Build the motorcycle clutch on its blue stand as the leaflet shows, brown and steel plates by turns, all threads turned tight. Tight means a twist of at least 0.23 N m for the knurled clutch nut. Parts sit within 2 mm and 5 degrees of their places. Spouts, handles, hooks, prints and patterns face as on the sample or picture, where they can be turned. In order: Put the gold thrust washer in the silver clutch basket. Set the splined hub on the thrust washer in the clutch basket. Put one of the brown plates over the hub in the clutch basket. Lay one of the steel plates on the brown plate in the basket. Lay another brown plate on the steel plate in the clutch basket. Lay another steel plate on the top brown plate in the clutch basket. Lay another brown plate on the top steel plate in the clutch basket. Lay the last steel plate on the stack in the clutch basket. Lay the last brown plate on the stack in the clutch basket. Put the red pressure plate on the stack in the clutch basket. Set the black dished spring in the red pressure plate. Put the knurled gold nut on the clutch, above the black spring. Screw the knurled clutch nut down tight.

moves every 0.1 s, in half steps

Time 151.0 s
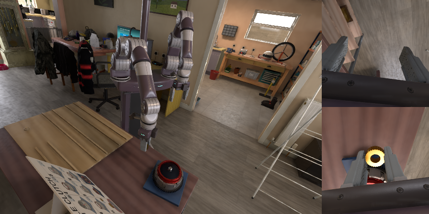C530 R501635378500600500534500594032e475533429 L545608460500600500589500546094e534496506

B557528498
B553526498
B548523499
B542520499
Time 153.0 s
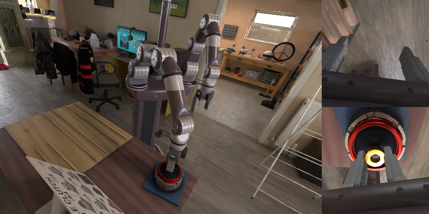C530 R529637358500600500535500594032e506534406 L573608439500600500589500546094e565496483

R502504504500498498500
hold
hold
R498498502
R498500502500502502500
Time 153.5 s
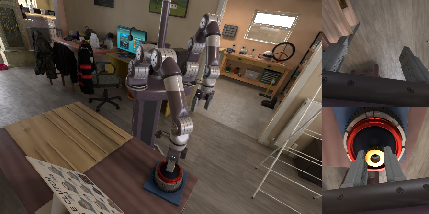C530 R529637358501600500534499594032e506534406 L573608439500600500589500545094e565496483

R498502502
R500506502
R500506502
R498508502
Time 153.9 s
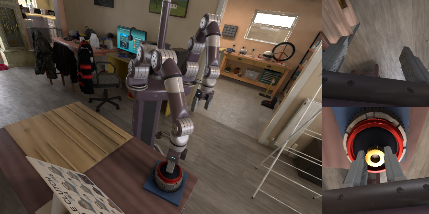C530 R529639358500600500535500594032e507535405 L573608439500600500589500545094e565496483

R498506502
R498504502
hold
R498498504500506500500
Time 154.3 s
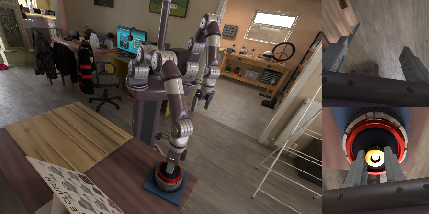C530 R529640358500600500535500594032e507536405 L573608439500600500589500546094e565496483

R498500504500544500500
R500500504500584500500
R500500504500604500500
R500498504500608500500
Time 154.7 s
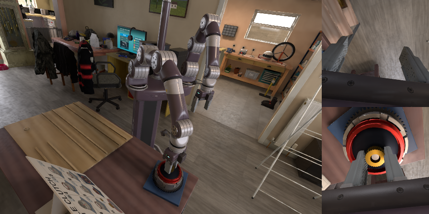C530 R529640358500600500577500564032e507536405 L573608439500600500589500545094e565496483

R500498504500606500500
R500498504500606500500
R500498504498608500500
R500498504498608500500
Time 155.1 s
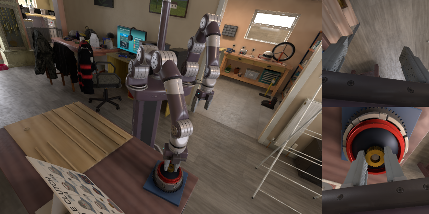C530 R529640358500600500599500489032e507536405 L573608439500600500589500545094e565496483

R502498504500608500500
R502498504500608500500
R502498502500606500500
R502498502500606500500
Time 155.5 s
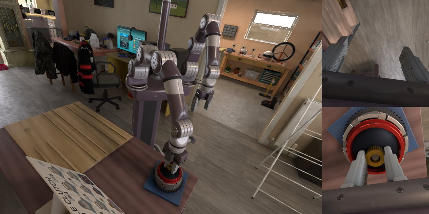C530 R529640358500600500562500421032e507537405 L573607439500600500589500545094e565496483

R502498502500608500500
R502500502500608500500
R500500502500606500500
R500500502500606500500
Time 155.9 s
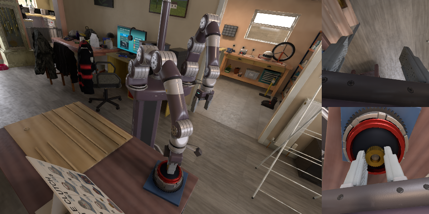C530 R529640358500600500486500401032e507537405 L573607439500600500589500545094e565496483

R500500502500606500500
R500498502498600500500
R500498500498562500500
R500498500500522500500
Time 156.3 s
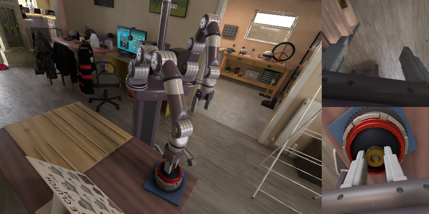C530 R529640358500600500428500431032e507537405 L573608439500600500589500546094e565496483

hold
hold
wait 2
R498498502498500500510
R498498504498492500509
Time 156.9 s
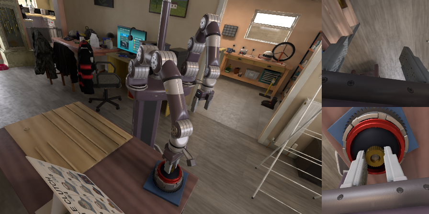C530 R529640358500600500427500432037e507537405 L573608439500600500589500546094e565496483

R498498504500454500500
R498496504500412500500
R498496502500392500500
R498498502500388500500
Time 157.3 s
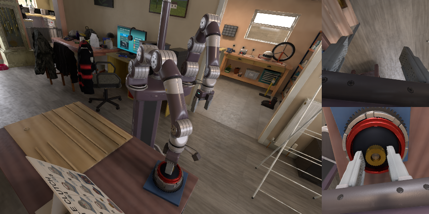C530 R528640358500600500473500404041e507536405 L573608439500600500589500545094e565496483

R500498502500390500500
R500498502500390500500
R500498502500388500500
R498498502500388500500
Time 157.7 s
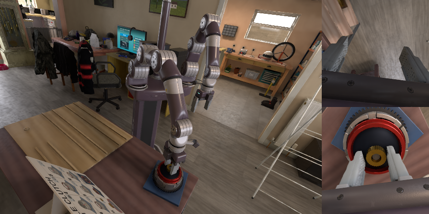C530 R529640358500600500554500416041e507536405 L573608439500600500589500545094e565496483

R498498502500390500500
R500498502500390500500
R500498502500390500500
R500498502500388500500
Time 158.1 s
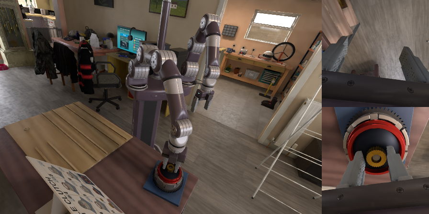C530 R528640358500600500598500483041e507536405 L573608439500600500589500545094e565496483

R498498502500388500500
R498498502498390500500
R500498502498390500500
R500498502500388500500
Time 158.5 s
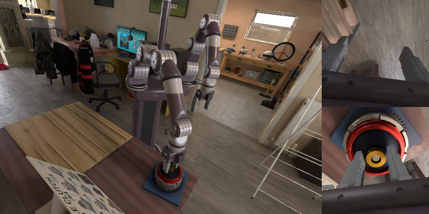C530 R528640358501600500579500562041e507536405 L573608439500600500589500545094e565496483

R500498502500388502500
R500498502500390500500
R500498502500390500500
R498498502498390500500
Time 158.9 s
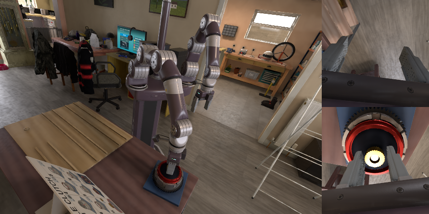C530 R529640358500600500507499600041e507536405 L573608439500600500589500546094e565496483

R498498502498388500500
R500498502500396500500
R500498502500436500500
R500498502500478500500
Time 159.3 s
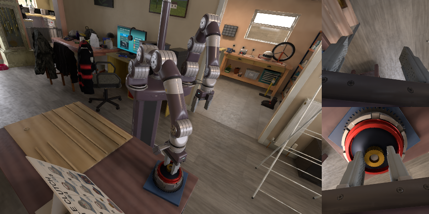C530 R529640358501600500442500581041e507536405 L573608439500600500589500545094e565496483

hold
R498498502500500500460
hold
hold
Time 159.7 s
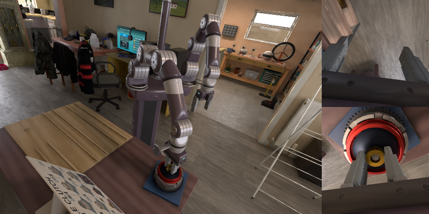C530 R529640358501600500440500580033e507536405 L573608439500600500589500546094e565496483

hold
R498498506500508500500
R498498504500548500500
R498500504500590500500
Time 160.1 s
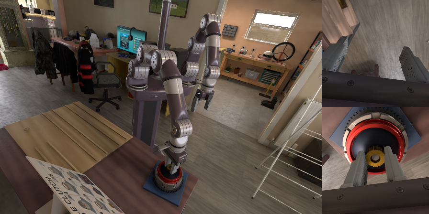C530 R529640358501600500453500588033e507536405 L573608439500600500589500546094e565496483

R498500504500608500500
R498500504500612500500
R498500504500612500500
R498498504500612500500
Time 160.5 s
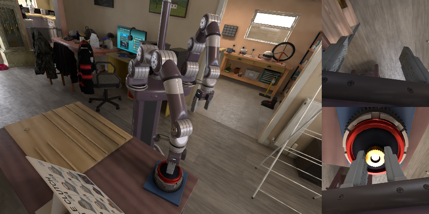C530 R529640358500600500532500595033e507536405 L573608439500600500589500545094e565496483

R498498504500612500500
R498498504500614500500
R498498504500612500500
R498498504500612498500
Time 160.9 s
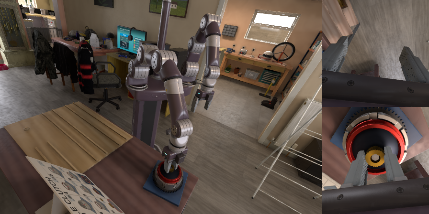C530 R529640358500600500592500540033e507536405 L573608439500600500589500546094e565496483

R496498504500612498500
R496498504502612500500
R496500504502612498500
R496500504500612498500
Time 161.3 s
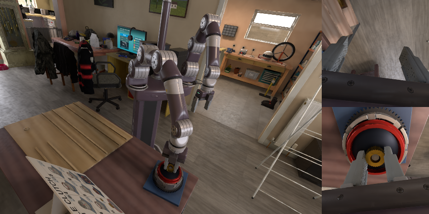C530 R529640358500600500591500459033e507536405 L573608439500600500589500546094e565496483

R496500504500612500500
R496500504500612500500
R496500504500612500500
R496500504500612500500
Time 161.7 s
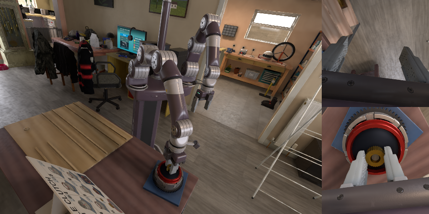C530 R529640358500600500531500405033e507536405 L573608439500600500589500546094e565496483

R496498504500614500500
R496498504500614500500
R496498504500612500500
R496500504500604500500
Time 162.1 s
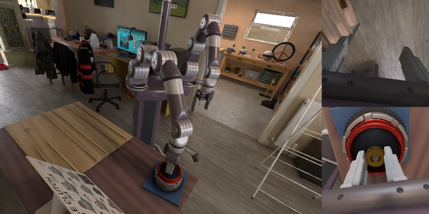C530 R529640358500600500450500414033e507536405 L573608439500600500589500545094e565496483

R496498504500566500500
hold
hold
hold
R498498502500500500500
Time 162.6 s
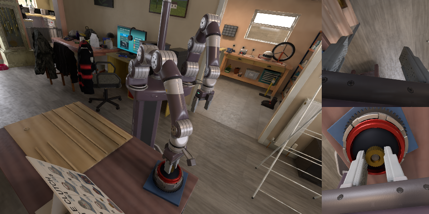C530 R529640358500600500427500431033e507536405 L573608439500600500589500545094e565496483

hold
hold
hold
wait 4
R498498504500500500510
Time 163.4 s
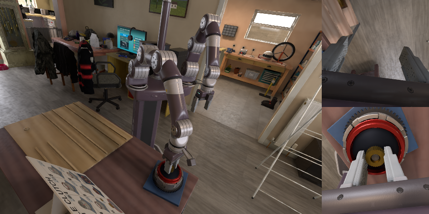C530 R529640358500600500427500431033e507536405 L573608439500600500589500546094e565496483

R496498504502494500508
R498498504502456500500
R498498502500412500500
R500498502500392500500
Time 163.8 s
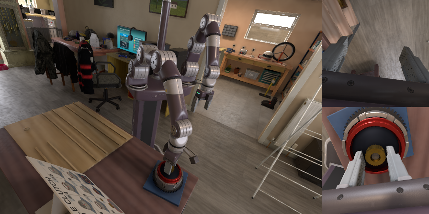C530 R528640358500600500454500411041e507536405 L573608439500600500589500545094e565496483

R500498502500390500500
R500498502500390500500
R500498502500388500500
R500498502500388500500
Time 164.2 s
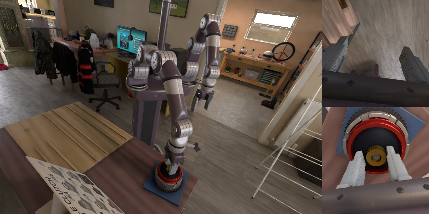C530 R528640358500600500535500406041e507536405 L573608439500600500589500545094e565496483

R498498502500390500500
R498498502500390500500
R500498502500388500500
R500498502500388500500
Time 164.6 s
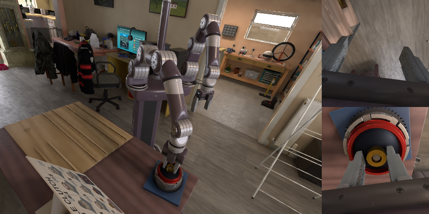C530 R528640358500600500593500463041e507536405 L573608439500600500589500545094e565496483

R500498502500390500500
R498498502500390500500
R498498502500390500500
R500498502500390500500
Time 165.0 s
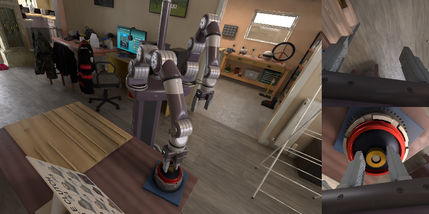C530 R528640358500600500590500544041e507536405 L573608439500600500589500545094e565496483

R500498502500388500500
R500498502500388500500
R500498502500390500500
R500498502500390500500
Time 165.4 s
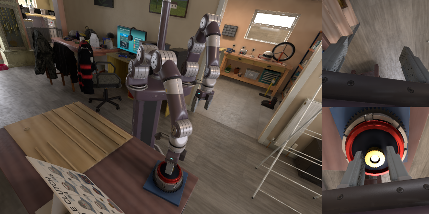C530 R529640358500600500528500596041e507536405 L573608439500600500589500545094e565496483

R498498502500388500500
R498498502500388500500
R500498502500398500500
R500498502498436500500
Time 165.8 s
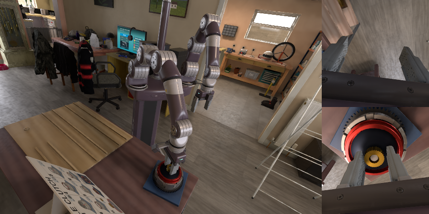C530 R528640358500600501449499586041e507536405 L573608439500600500589500545094e565496483

hold
R498498502500496500500
R500498502500500500460
hold
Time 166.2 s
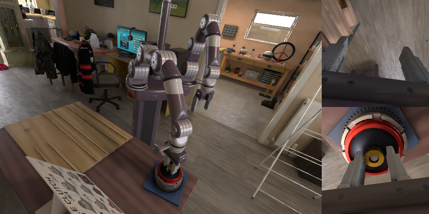C530 R529640358500600500440500580033e507536405 L573608439500600500589500546094e565496483

hold
hold
R498498504502508500500
R498500504502546500500
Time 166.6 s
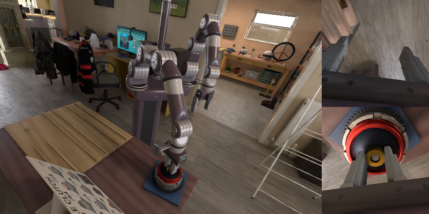C530 R529640358500600500446500584033e507536405 L573608439500600500589500545094e565496483

R498500504500588500500
R498500504500608500500
R498500504502612500500
R498500504502612500500
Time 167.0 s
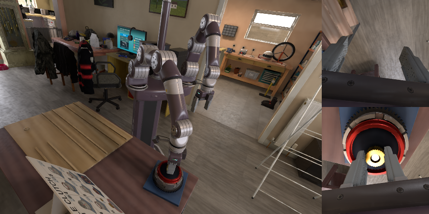C530 R529640358500600500522500598033e507536405 L573608439500600500589500546094e565496483

R498500504500612500500
R498500504500612500500
R498500504502610500500
R498500504500610500500
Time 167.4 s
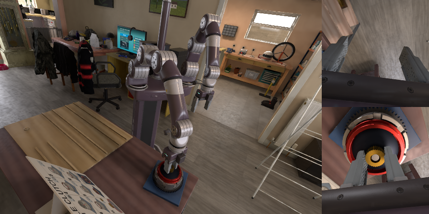C530 R529640358500600500587500549033e507536405 L573608439500600500589500546094e565496483

R498500504500612500500
R496500504500612500500
R496500504500610500500
R496500504500610498500
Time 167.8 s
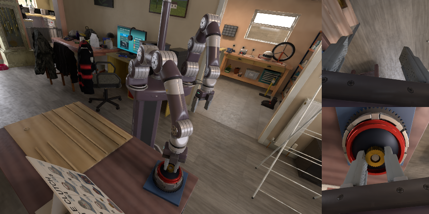C530 R529640358500600500595500468033e507536405 L573608439500600500589500546094e565496483

R496500504500610498500
R496500504500612500500
R496500504500612500500
R496500504500610500500
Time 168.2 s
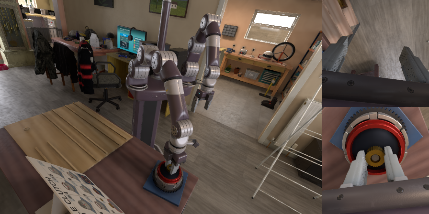C530 R529641358500600500540500408033e507536405 L573608439500600500589500546094e565496483

R496500504500610500500
R496500504500612500500
R496500504500612500500
R496500504500610500500
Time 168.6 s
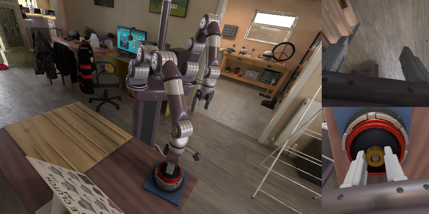C530 R529641358500600500459500409033e507537405 L573608439500600500589500546094e565496483

R496500504500602500500
R496500504500566500500
hold
hold
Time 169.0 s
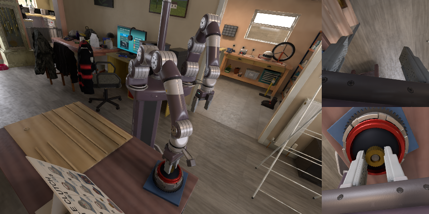C530 R529641358500600500427500432033e507537405 L573608439500600500589500545094e565496483

hold
R498498502500500500500
hold
hold
hold
R498498502500500500500
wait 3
R498498504500500500510
R496498504500492500508
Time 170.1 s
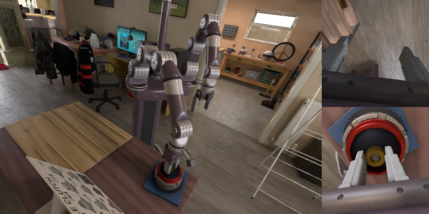C530 R529641358500600500426500432043e507537405 L573608439500600500589500545094e565496483

R498498504500452500500
R500498502500410500500
R500498502500392500500
R500498502500390500500
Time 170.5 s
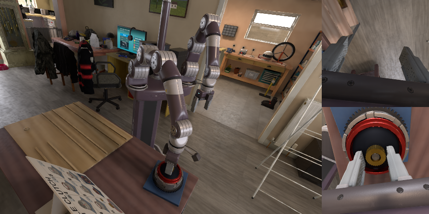C530 R528641358500600501473500404041e507537405 L573608439500600500589500545094e565496483

R500498502500390500500
R498498502500388500500
R498498502500388500500
R500498502500390500500
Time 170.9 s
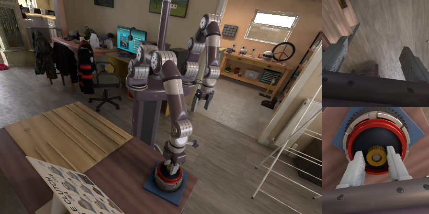C530 R528641358500600500554500416041e507536405 L573608439500600500589500545094e565496483

R500498502500390500500
R500498502500390500500
R498498502500388500500
R498498502500388500500
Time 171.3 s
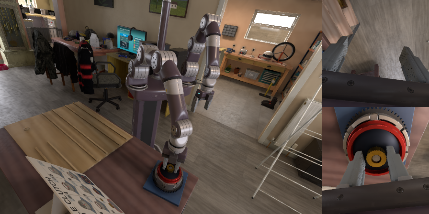C530 R528641358500600500599500483041e507536405 L573608439500600500589500546094e565496483

R500498502500390500500
R500498502500390500500
R500498502500390500500
R500498502500390500500
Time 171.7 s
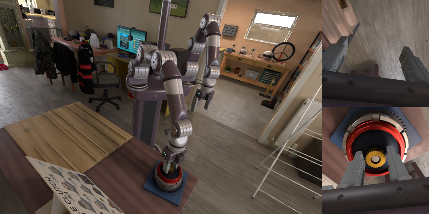C530 R528641358500600500579500562041e507536405 L573608439500600500589500546094e565496483

R500498502500388500500
R498498502500388500500
R498498502500390500500
R500498502500390500500
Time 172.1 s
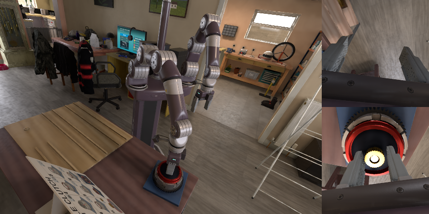C530 R528641358500600500507500600041e507536405 L573608439500600500589500545094e565496483

R500498500500388500500
R500498502500396500500
R498498502500436500500
R498498502498478500500
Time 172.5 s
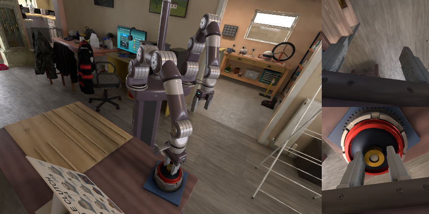C530 R528641358500600501442499581041e507537405 L573608439500600500589500545094e565496483

hold
R500498502500500500460
hold
hold
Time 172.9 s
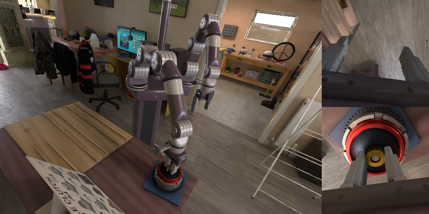C530 R529641358500600500440500580033e507536405 L573608439500600500589500546094e565496483

hold
R498500504500508500500
R498500504500548500500
R498500504502590500500
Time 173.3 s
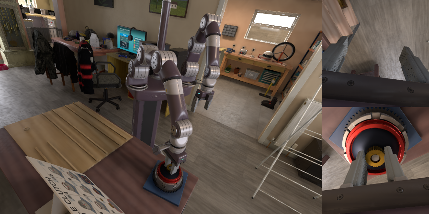C530 R529641358500600500453500588033e507536405 L573608439500600500589500546094e565496483

R498500504502608500500
R498500504500610500500
R498500504500610500500
R498500504500612500500
